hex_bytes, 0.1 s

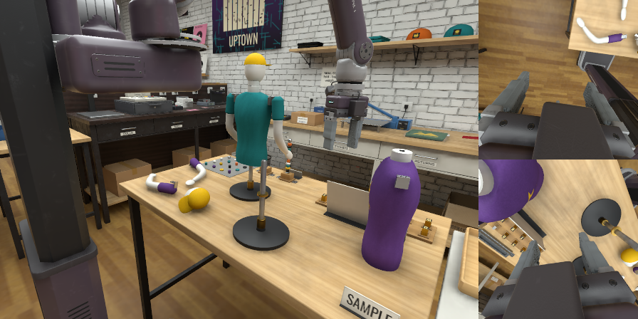R 269 158 647, -1 100 -1, -94 -2 -34, 68. L -542 -24 1094, 0 100 0, 70 0 -72, 94. Base. Camera 441, 0 30 95, 100 -2 0

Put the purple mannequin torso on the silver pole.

8FC76F7A181281068047F800800800800800800000800800800
